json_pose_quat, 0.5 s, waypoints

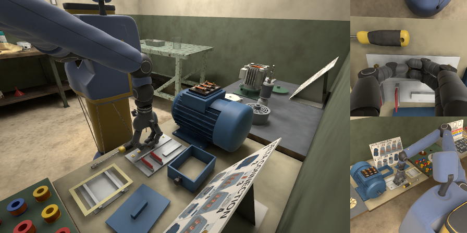R 615 -111 18, 0 0 -100, -9 100 0, 0, tips 0 -13 159, 15 8 159, -15 12 161. Camera 1155 -418 534, -65 57 -51, 65 76 2
{"arm": {"position": [0.615, -0.111, 0.018], "rotation": [0.002, 0.044, -0.999, 0.002], "gripper": 0.000, "thumb": [0.000, -0.013, 0.159], "index": [0.015, 0.008, 0.159], "middle": [-0.015, 0.012, 0.161]}}

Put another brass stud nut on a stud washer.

{"arm": {"position": [0.616, -0.106, 0.108], "rotation": [0.001, 0.276, -0.961, 0.000], "thumb": [0.000, -0.010, 0.158], "middle": [-0.015, 0.009, 0.158]}}
